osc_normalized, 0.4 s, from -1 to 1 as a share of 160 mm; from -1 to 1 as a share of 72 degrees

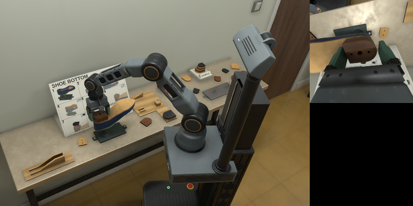R 513 -159 167, -9 19 -98, 89 46 0, 83. Base. Camera 423 999 1293, -12 -74 -67, -99 10 7

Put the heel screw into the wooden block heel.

[0.010, -0.027, 0.109, 0.000, 0.001, -0.003, -0.77, 0.000, 0.000, 0.000]
